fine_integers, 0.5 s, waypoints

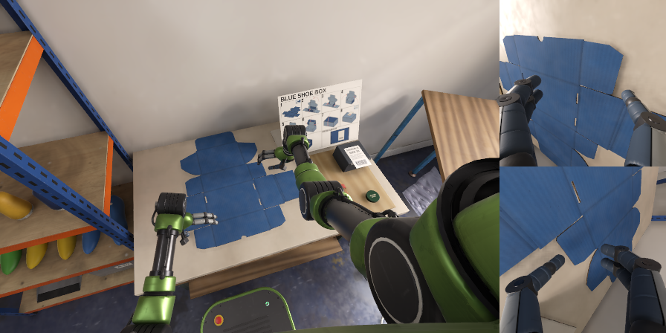R 658 -256 53, 25 63 -74, 28 69 67, 53, tips 0 -36 145, 12 34 146, -12 34 146. L 443 79 62, 1 -47 -88, -2 88 -47, 120, tips 0 69 146, 12 -68 146, -12 -68 146. Base. Head -16 56. Camera 102 -20 927, 54 -15 -83, -28 -96 0
65839,-25646,5334,5320,27602,10684,5281,0,-3552,14506,1152,3439,14633,-1151,3439,14633,44336,7903,6178,-322,30465,-7589,11962,0,6858,14555,1152,-6814,14641,-1152,-6814,14641,0,0,0,-2807,9770

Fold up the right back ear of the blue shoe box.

64438,-24256,3558,5501,27540,10583,5322,0,-3578,14509,1152,3412,14632,-1152,3412,14632,45774,6539,4490,-327,30439,-7573,11968,0,6885,14546,1151,-6768,14628,-1151,-6768,14628,-1,16,3,-2790,9776
